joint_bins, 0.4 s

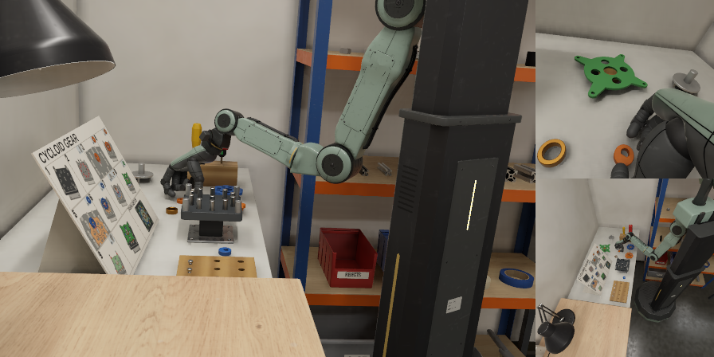R joints -30 12 94 15 -75 8, 517 351 10, -25 21 -94, 87 49 -13, 25, tips 22 25 129, 22 87 130, 8 53 89, -13 48 79. Torso joints 635. Base. Camera -864 949 487, 81 -52 -26, -52 -85 7

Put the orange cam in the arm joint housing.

107 124 137 74 125 195 56 128 128 128 128 128 128 128 128 128 128 128 128 128 128 128 128
